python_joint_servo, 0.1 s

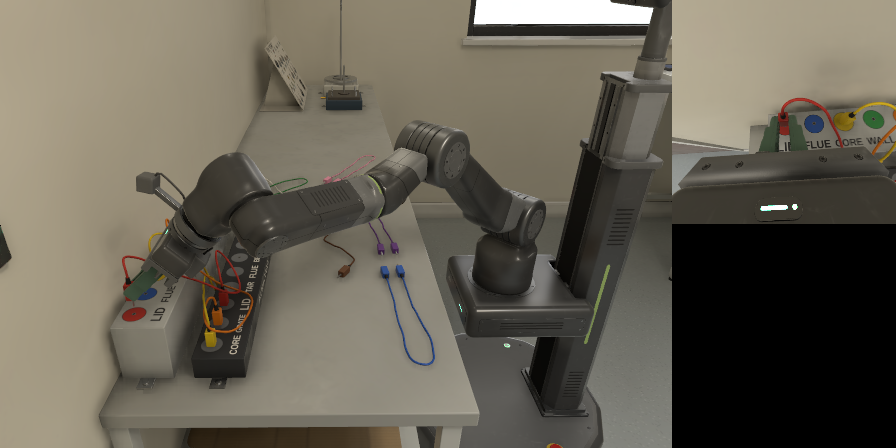R joints -43 62 21 -33 64 49, 779 452 150, 71 0 -70, 0 -100 0, 13. Torso joints 253. Base. Camera 494 1053 567, -1 -89 -46, -100 1 0
arm.servo_j([-0.755, 1.080, 0.371, -0.575, 1.122, 0.860])
arm.gripper.move(0.013)
torso.move(0.253)
base.move(0.000, 0.000, 0.000)

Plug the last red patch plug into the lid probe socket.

arm.servo_j([-0.754, 1.085, 0.378, -0.583, 1.112, 0.866])
arm.gripper.move(0.000)
